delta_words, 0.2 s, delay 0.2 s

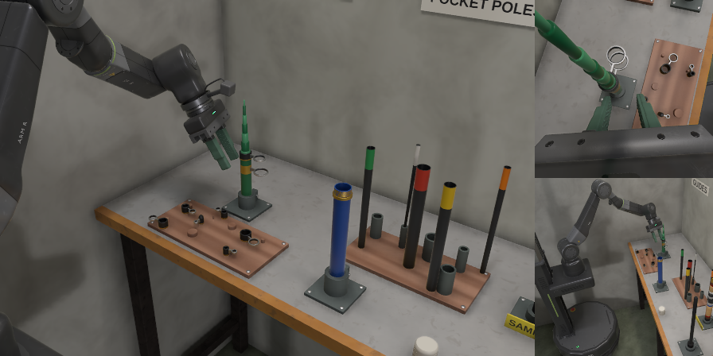R -87 558 1064, 44 89 -14, -32 0 -95, 38. Camera 691, 0 49 87, 100 0 0

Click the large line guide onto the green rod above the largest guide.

R right 7 down 32 near 68 tipnear 1 cw 10
